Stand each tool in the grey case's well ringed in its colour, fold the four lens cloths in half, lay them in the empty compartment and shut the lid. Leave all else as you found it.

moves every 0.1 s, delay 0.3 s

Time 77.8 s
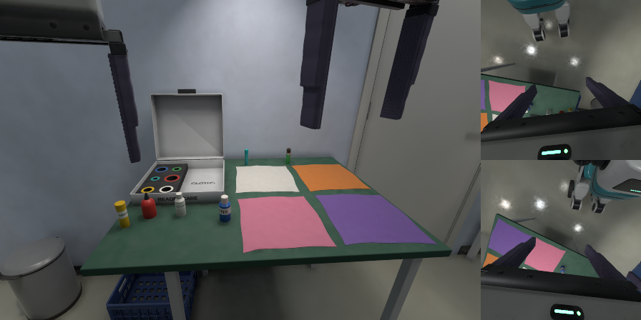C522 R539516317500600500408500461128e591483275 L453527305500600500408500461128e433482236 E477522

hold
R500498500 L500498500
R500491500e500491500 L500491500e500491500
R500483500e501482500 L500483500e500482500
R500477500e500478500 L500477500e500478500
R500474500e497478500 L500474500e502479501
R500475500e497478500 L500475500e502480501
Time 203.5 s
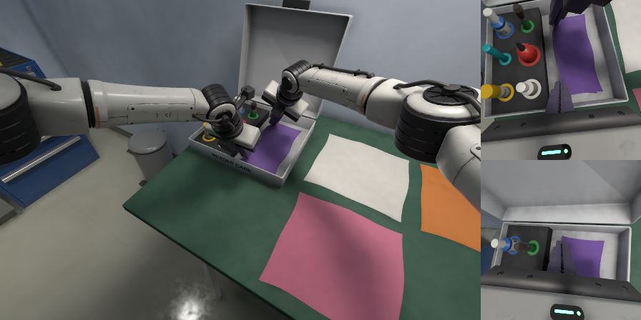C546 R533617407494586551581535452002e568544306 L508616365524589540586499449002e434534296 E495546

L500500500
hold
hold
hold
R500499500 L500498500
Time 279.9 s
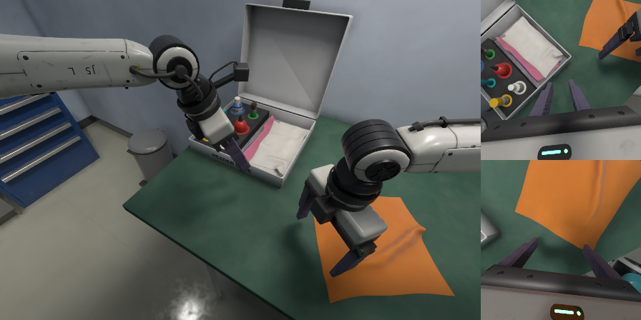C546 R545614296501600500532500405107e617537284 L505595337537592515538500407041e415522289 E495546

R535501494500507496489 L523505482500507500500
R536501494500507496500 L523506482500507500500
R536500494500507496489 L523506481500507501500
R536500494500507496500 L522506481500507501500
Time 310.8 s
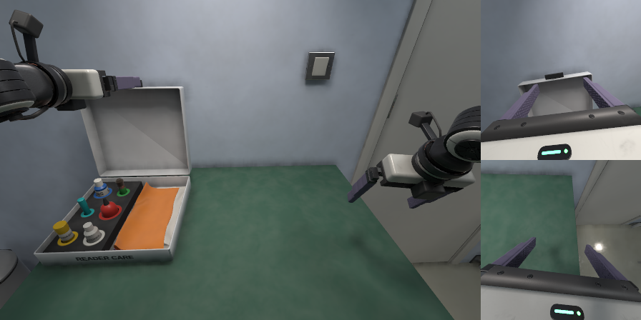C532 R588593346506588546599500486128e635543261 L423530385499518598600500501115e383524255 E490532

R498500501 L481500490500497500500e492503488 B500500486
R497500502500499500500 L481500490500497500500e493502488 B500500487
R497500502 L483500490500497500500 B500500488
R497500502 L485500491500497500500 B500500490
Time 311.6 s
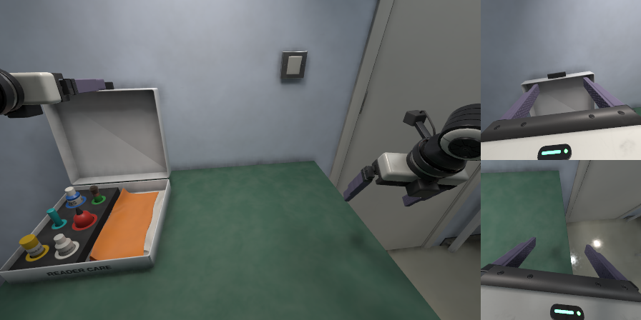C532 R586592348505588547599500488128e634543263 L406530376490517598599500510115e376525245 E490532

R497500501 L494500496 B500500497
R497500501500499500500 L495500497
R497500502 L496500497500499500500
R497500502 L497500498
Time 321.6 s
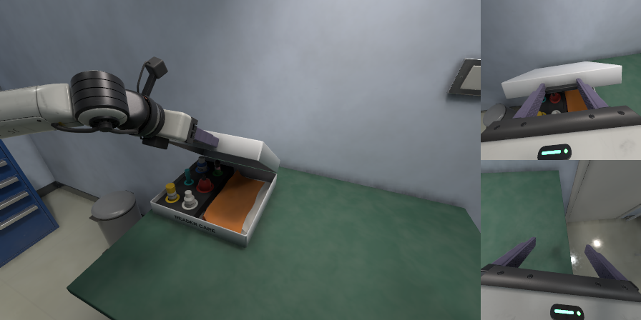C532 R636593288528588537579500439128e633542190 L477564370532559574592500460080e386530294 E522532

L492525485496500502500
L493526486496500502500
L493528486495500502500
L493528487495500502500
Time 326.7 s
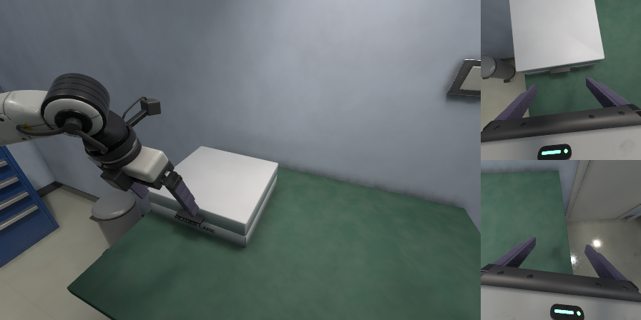C532 R636593288529588537579500439128e633543190 L462585337515593534591500460128e382533290 E522532

hold
hold
hold
hold
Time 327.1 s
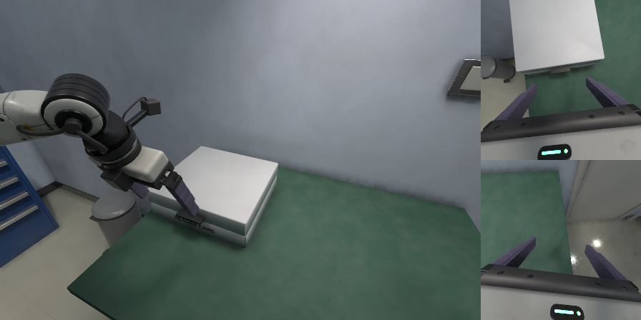C532 R636593288529588537579500439128e633543190 L463586337515593534591500460128e382533290 E522532

done
